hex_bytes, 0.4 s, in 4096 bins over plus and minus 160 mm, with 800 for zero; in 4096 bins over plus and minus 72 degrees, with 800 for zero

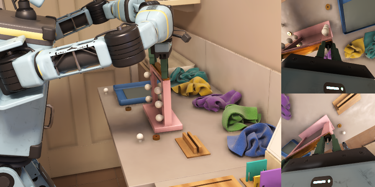R 65 361 1215, 1 100 0, -18 0 -98, 23. L 30 362 1428, 1 100 0, 35 0 94, 20. Base. Camera 586, -2 33 94, 100 6 0

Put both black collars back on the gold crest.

7F38057DB800800800AA480D8017DC800800800AAD800800800
